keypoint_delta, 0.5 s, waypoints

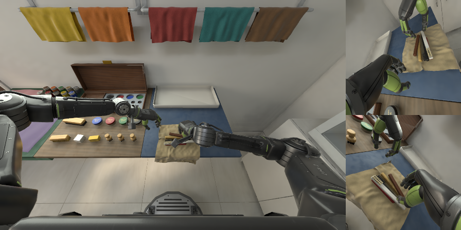R 54 531 319, -3 99 10, -34 -10 94, 30, tips 15 25 124, 21 69 126, 4 69 125, -13 70 121, -27 72 109. L -113 538 382, 3 100 2, -91 3 -40, 35, tips 15 -22 125, 21 -72 126, 4 -72 125, -12 -73 121, -28 -74 110. Base. Head 0 49. Camera 1405, 0 75 66, 100 0 0

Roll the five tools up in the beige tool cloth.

R541493530513499493481502490t500497500i500503500m500503500r500503500l500503500 L500500500504500502496500498t500500500i500500500m500500500r500500500l500500500 B500500500
